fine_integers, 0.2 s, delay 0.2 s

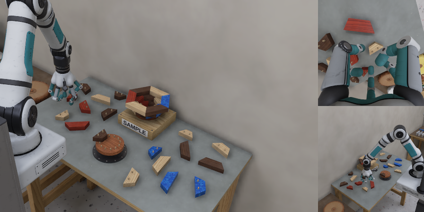R 484 220 119, 0 0 -100, 10 99 0, 57, tips 0 -37 147, 26 -8 108, 21 29 146, -22 30 147, -25 -9 108. Base. Camera -463 -769 1048, 72 39 -58, 52 -85 8
48431,21976,11854,1626,31370,-24,5712,0,-3657,14665,2572,-816,10823,2111,2939,14625,-2158,2995,14689,-2533,-860,10832,0,0,0

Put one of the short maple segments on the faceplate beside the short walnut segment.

48430,21833,11895,1623,31372,-2,5778,0,-3660,14661,2584,-814,10815,2165,2960,14669,-2186,3034,14704,-2580,-868,10855,133,2175,-1
